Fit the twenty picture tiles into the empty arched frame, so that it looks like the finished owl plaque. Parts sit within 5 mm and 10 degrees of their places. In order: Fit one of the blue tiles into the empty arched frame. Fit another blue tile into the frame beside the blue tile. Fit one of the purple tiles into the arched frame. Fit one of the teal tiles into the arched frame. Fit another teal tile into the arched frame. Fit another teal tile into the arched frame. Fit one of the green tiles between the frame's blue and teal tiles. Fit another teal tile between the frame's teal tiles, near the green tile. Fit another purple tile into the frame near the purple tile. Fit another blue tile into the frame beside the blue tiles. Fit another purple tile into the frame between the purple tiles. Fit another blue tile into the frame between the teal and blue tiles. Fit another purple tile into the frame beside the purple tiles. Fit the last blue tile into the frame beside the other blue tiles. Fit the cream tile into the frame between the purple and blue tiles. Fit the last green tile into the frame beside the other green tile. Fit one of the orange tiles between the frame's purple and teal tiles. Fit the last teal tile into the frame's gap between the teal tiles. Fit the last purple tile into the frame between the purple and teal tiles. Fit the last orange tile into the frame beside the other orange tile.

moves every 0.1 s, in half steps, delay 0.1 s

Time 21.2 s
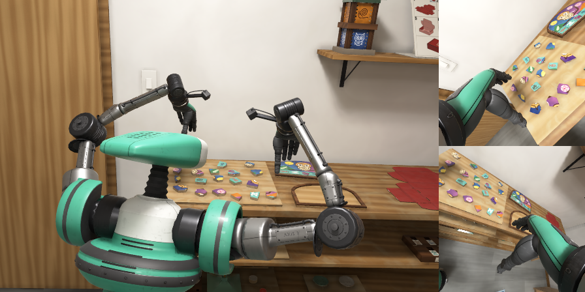C519 R553607521500600499524501597096t515488623i521606624m504606625r487607622l472604602e577613440 L478608588500600500477500403096t515512623i521394624m504394625r487393622l472396602e397598552

hold
R500502500 L500502500
Re506498500 L500504502e496494498
R500502500e510494497 Le492484496
Re514488495 Le488474493
Re516490499 Le486472493
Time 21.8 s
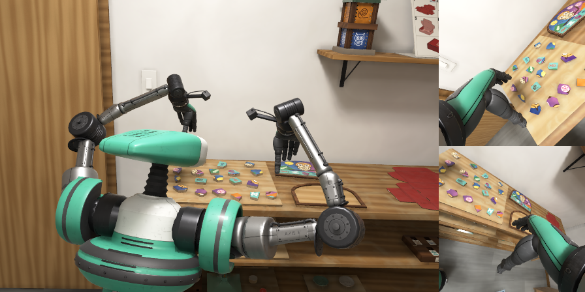C519 R553607521500600499524501597096t515488623i521606624m504606625r487607622l472604602e578613440 L478608588500600500477500403096t515512623i521394624m504394625r487393622l472396602e396597552

Re518492503 Le486468493
Re518496507 L500502502e487470491
R498500500e517500511 Le489470491
R498500500e515506515 L500500500e492478492
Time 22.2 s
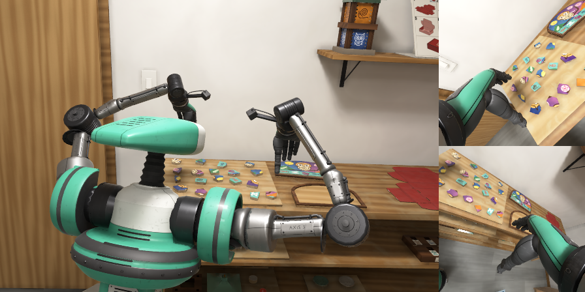C519 R553607521500600500524500597096t515488623i521606624m504606625r487607622l472604602e581611440 L478608588500600500477500403096t515512623i521394624m504394625r487393622l472396602e393590550

R500496500e511506515 Le494482494
Re505502510
hold
hold
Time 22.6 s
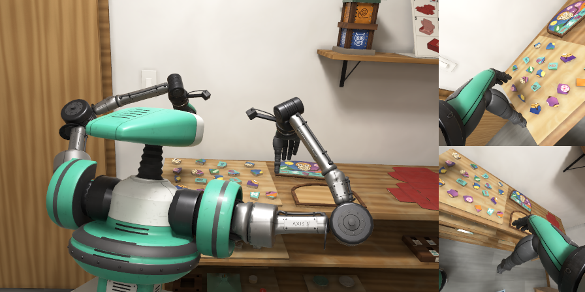C519 R553607521500600499524501597096t515488623i521606624m504606625r487607622l472604602e584612442 L478608588500600500477500403096t515512623i521394624m504394625r487393622l472396602e392586549

hold
hold
hold
B504499503
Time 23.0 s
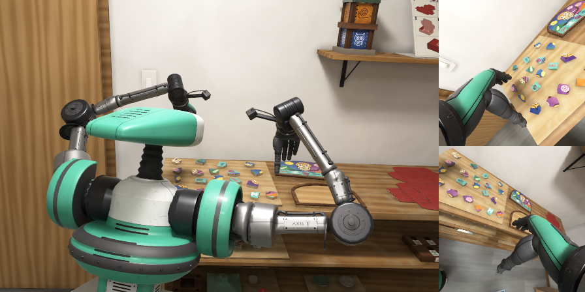C519 R553607521500600499524501597096t515488623i521606624m504606625r487607622l472604602e584612442 L478608588500600500477500403096t515512623i521394624m504394625r487393622l472396602e392586549

B512497509
R500500502 L500500502 B521496515
B525495518
B523495517
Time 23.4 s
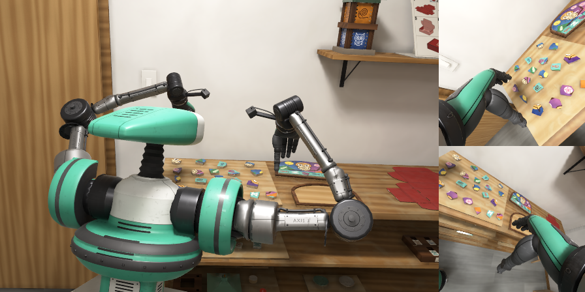C519 R553606526500600500522500598096t515488623i521606624m504606625r487607622l472604602e586612449 L476607591500600500479500402096t515512623i521394624m504394625r487393622l472396602e392586551

B515496512
hold
B501500501
hold
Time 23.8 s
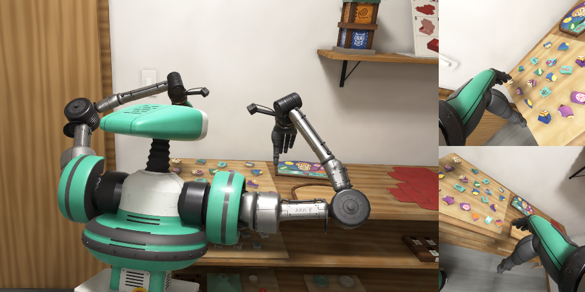C519 R554607537500600499518501598096t515488623i521606624m504606625r487607622l472604602e589612460 L475608600500600499482499402096t515512623i521394624m504394625r487393622l472396602e391586556

B502500502
B504499503
B506499504
R500500500 B506499504
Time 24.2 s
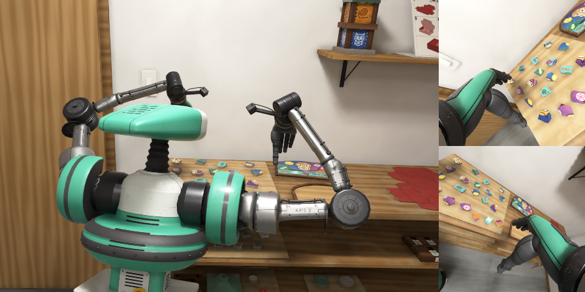C519 R553607538500600499518501598096t515488623i521606624m504606625r487607622l472604602e589612461 L474608600500600500483500401096t515512623i521394624m504394625r487393622l472396602e391586556

B506499504
B507498505
B508498506
B508498506
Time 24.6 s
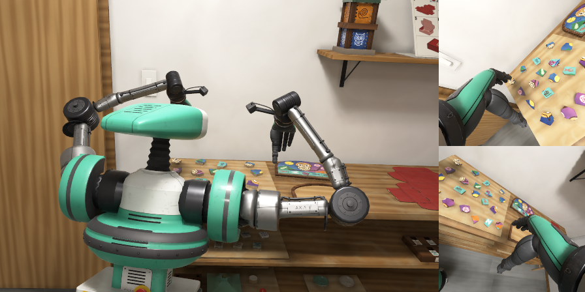C519 R553607541500600499517501599096t515488623i521606624m504606625r487607622l472604602e590612466 L473608602500600500484500401096t515512623i521394624m504394625r487393622l472396602e391586557

L500500500 B509498506
B509498507
B510498508
B510498508
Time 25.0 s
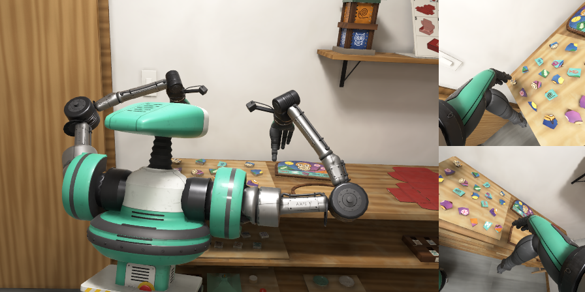C519 R553607546500600499515501599096t515488623i521606624m504606625r487607622l472604602e591612471 L472608606500600500486500401096t515512623i521394624m504394625r487393622l472396602e390586560

B511497508
B511497508
B511498508
B511498508
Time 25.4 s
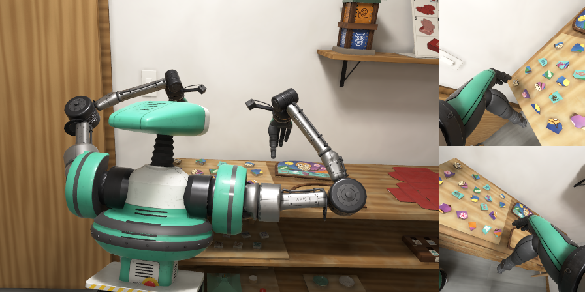C519 R553607553500600499513501599096t515488623i521606624m504606625r487607622l472604602e593612479 L471608610500600500488500401096t515512623i521394624m504394625r487393622l472396602e390586562

B511498509
B511497509
B511498508
B511498507
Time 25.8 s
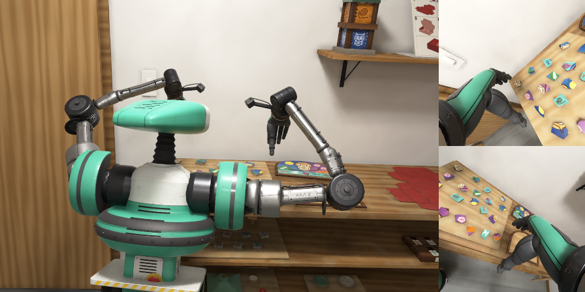C519 R552607559500600499510501599096t515488623i521606624m504606625r487607622l472604602e594612486 L468608615500600500491500400096t515512623i521394624m504394625r487393622l472396602e389586565

B510498507
B510497508
B509498507
B509498507
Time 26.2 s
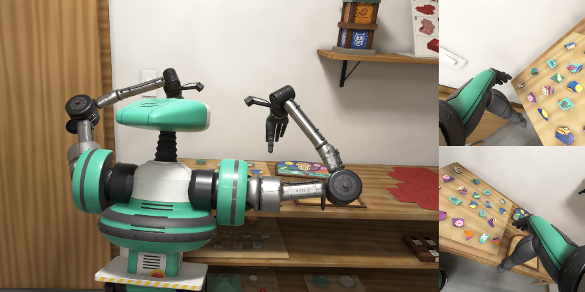C519 R552607565500600499508501600096t515488623i521606624m504606625r487607622l472604602e595612493 L467608619500600500493500400096t515512623i521394624m504394625r487393622l472396602e388586567

B508498506
B507498506
B506499504
B506499504
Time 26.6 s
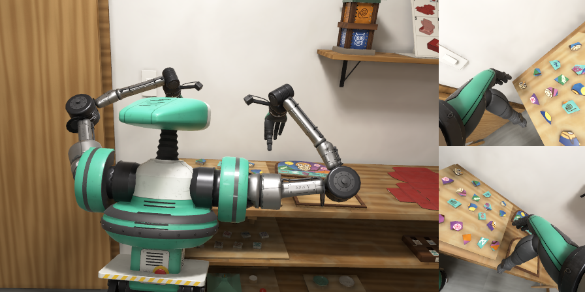C519 R551607570500600499506501600096t515488623i521606624m504606625r487607622l472604602e595612499 L465608623500600500495500400096t515512623i521394624m504394625r487393622l472396602e388586569

B505499503
B504499503
B503499502
hold
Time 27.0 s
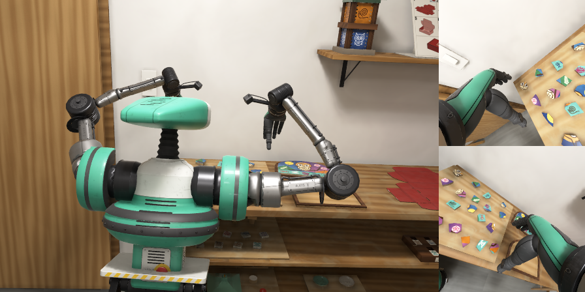C519 R551607573500600499505501600096t515488623i521606624m504606625r487607622l472604602e596612502 L464608625500600500495500400096t515512623i521394624m504394625r487393622l472396602e387586570

hold
hold
hold
hold
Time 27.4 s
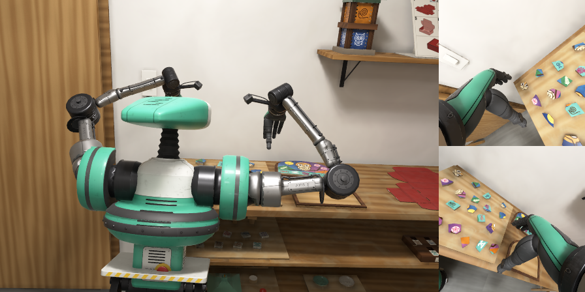C519 R551607574500600499505501600096t515488623i521606624m504606625r487607622l472604602e596612503 L464608625500600500496500400096t515512623i521394624m504394625r487393622l472396602e387586571

hold
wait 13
B500500507
B500500523
B500500542
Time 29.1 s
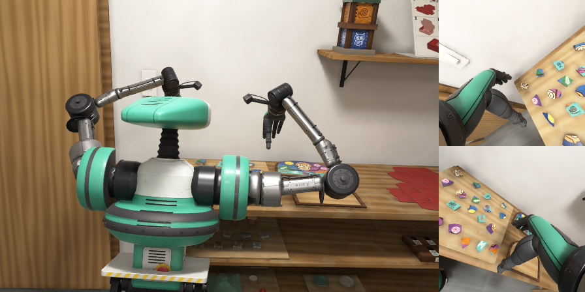C519 R550607574500600499504501600096t515488623i521606624m504606625r487607622l472604602e596612503 L463608625500600500497500400096t515512623i521394624m504394625r487393622l472396602e387586570

B500500555
B500500558
B500500552
B500500537
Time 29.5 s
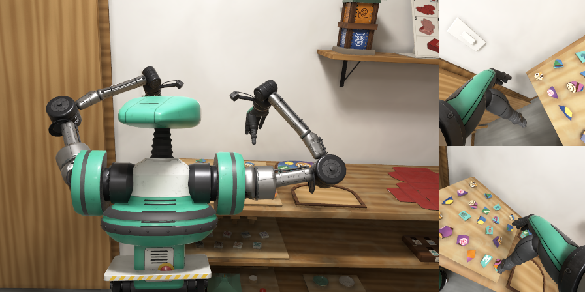C519 R535607586500600499489501599096t515488623i521606624m504606625r487607622l472604602e592612521 L441608623500600500512500401096t515512623i521394624m504394625r487393622l472396602e376586558

B500500518
hold
hold
hold
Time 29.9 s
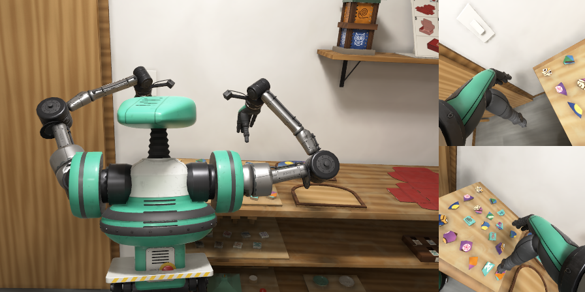C519 R530607589500600499484501599096t515488623i521606624m504606625r487607622l472604602e589612529 L434608621500600500517500401096t515512623i521394624m504394625r487393622l472396602e371586552

hold
hold
R500494498 L500494498
R502482496e502482494 L502480496e503508512
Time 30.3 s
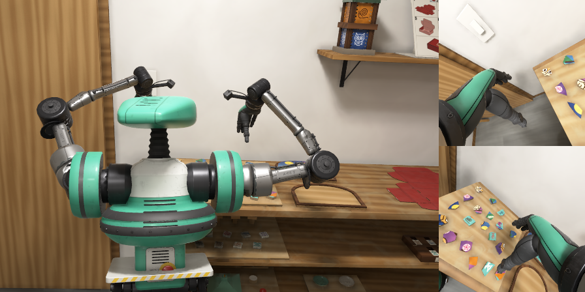C519 R530607589500600499484501599096t515488623i521606624m504606625r487607622l472604602e589612529 L434608621500600500517500401096t515512623i521394624m504394625r487393622l472396602e371586552

R502464494502500500500e501466490 L502462494502500500500e507506516
R500448494e500438472 L502446494e511496513
R500452496e500430466 L500452494e513492509
R500452498e500432468 L500452498e514482505
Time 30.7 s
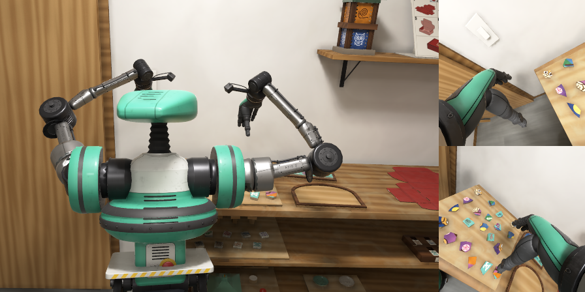C519 R530599588500600500484500599096t515488623i521606624m504606625r487607622l472604602e589605526 L435599620500600501517501401096t515512623i521394624m504394625r487393622l472396602e372587554

R500460500e503446480 L498460500e510480499
R500462500e503448482 L500462502e510476497
R500460500e503446482 L500460502502500500500e510474495
R500460500e501442482 L500462500e512474495
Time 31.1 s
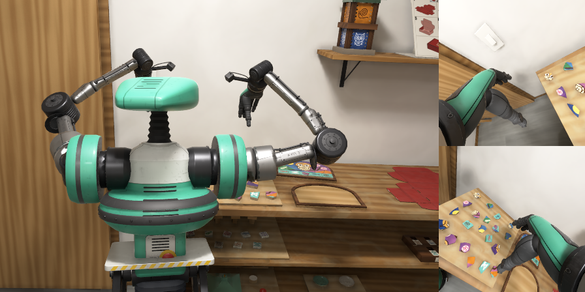C519 R530590588500600500484500599096t515488623i521606624m504606625r487607622l472604602e589591520 L435590620500600500517500401096t515512623i521394624m504394625r487393622l472396602e375582554

R498460500e501444482 L500462500e512474495
R498466502e501450484 L500466500e512476497
R500468502e501452486 L500470502e512482497
R500464504e501446486 L500466502498500500500e516480499
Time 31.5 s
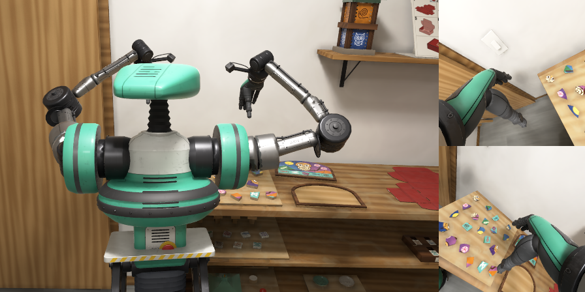C519 R530583588500600500484500599096t515488623i521606624m504606625r487607622l472604602e589579517 L435583620500600501517501401096t515512623i521394624m504394625r487393622l472396602e377577554

R500462502e501442486 L500464502e518480499
R498470502e501450490 L498474502e516486499
Re502470496 L498488504e514504503
R498498504498500500500 Le510514505
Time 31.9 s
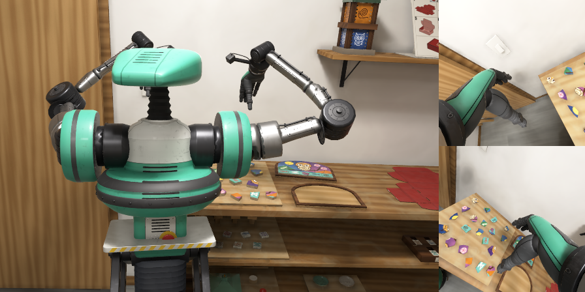C519 R530576589500600500484500599096t515488623i521606624m504606625r487607622l472604602e589568514 L435576621500600500517500401096t515512623i521394624m504394625r487393622l472396602e380573553

R500502504 L500504504498500500500
hold
hold
hold
